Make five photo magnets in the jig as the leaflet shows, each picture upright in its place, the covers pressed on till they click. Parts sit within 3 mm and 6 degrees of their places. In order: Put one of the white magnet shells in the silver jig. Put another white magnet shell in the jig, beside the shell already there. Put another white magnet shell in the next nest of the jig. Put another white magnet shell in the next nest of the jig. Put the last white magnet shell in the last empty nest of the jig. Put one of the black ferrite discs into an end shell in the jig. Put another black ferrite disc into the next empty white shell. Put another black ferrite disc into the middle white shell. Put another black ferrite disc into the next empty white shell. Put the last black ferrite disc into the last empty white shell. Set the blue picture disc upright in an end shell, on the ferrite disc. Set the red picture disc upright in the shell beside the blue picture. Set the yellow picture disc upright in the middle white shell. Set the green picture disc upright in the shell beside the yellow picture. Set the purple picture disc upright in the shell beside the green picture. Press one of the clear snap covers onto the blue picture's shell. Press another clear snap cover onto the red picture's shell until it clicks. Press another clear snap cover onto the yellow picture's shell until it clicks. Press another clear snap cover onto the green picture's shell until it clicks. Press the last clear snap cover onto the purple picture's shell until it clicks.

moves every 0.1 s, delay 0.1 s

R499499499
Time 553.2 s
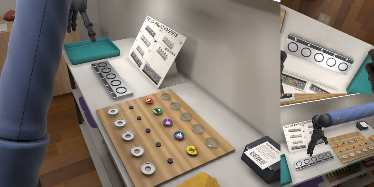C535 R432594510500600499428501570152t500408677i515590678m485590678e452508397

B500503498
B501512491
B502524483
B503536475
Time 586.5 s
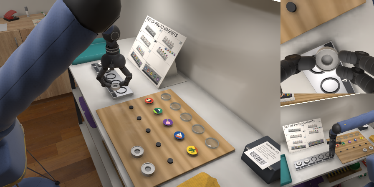C535 R470649483500600499400500505036t500469659i515528660m485527660e475528375

R485499550e494505547
R486499550e492505546
R485499551e490506547
R485501550501499500500e489508546
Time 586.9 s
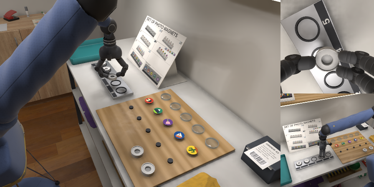C535 R465649506500600499400500504036t500469659i515528660m485527660e471529397

R487506544e490511542
R490511537
R494513523
R497512509
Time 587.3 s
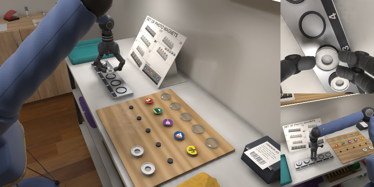C535 R460653524500600499400500503036t500469659i515528660m485527660e466532416

R498507501
hold
hold
hold
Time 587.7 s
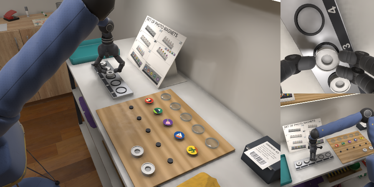C535 R459656525500600500400500503036t500469659i515528660m485527660e467535418

hold
hold
hold
R499500499
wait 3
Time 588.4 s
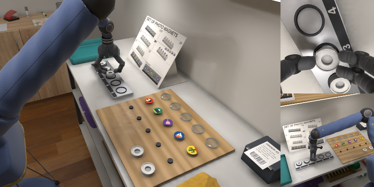C535 R459656525500600500400500503036t500469659i515528660m485527660e467535418

R500500501
R500502501
R500504501
R499505500i500496498m500496499
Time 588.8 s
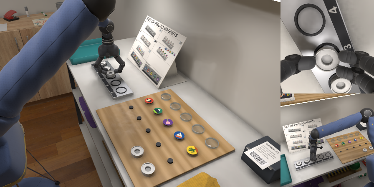C535 R460657525500600500400500503036t500469659i515528660m485527660e468535418

R499505500
R499504500t500503499i500497499m500497500
R499502500t500501500i500499500m500499500
Rt500499500i500501500m500501499
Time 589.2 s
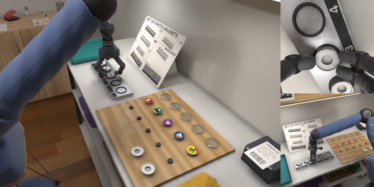C535 R460659525500600500400500503036t500469659i515527660m485527661e469537418

Rt500497500i500503500m500502499
Rt500496500i500504500m500504499
Ri500504500m500504500
Rm500504500
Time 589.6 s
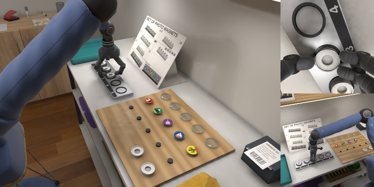C535 R460659525500600500400500503041t500466659i515530660m485529660e469537418

hold
Rt500501500i500501500
Rt500501500
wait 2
R499491501
R499483498
